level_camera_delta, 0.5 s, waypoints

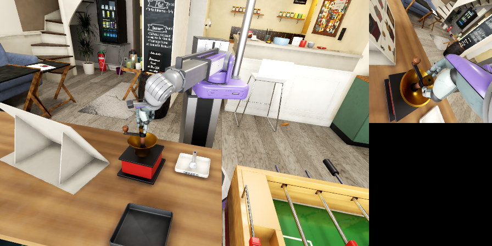R -123 402 664, 0 100 0, -47 0 88, 35, tips 15 23 121, 23 72 123, 7 72 123, -8 31 78, -18 32 70. Base. Camera 612, 5 48 87, 100 -10 0

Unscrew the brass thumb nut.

R500500500501500499491t500504500i500495500m500496500r500500500l500501500 B500500500
